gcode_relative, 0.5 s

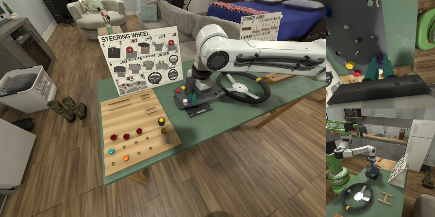R 766 -82 100, 0 0 -100, -100 0 0, 17. Base. Camera 512 166 446, 58 -24 -78, -39 -92 0

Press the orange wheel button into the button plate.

G91 G1 X-0.1 Y0.7 Z5.0 A0.0 B0.0 C0.0 S29.3
